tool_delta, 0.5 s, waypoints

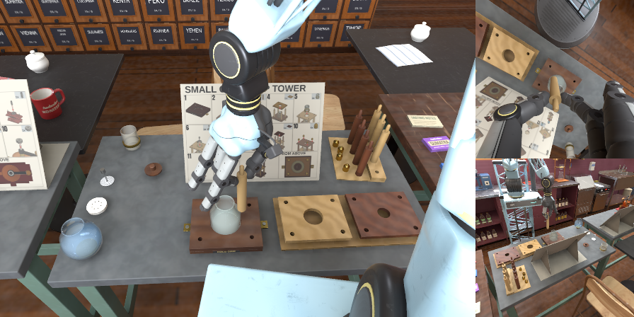R 11 505 452, 0 100 -1, -85 -1 -53, 15, tips 0 -20 175, 30 102 174, 0 18 178, -30 102 174. Camera 765, 0 71 70, 100 -1 0

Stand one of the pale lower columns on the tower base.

R461593543501500500485t500523490i500506496m500464481r500506496
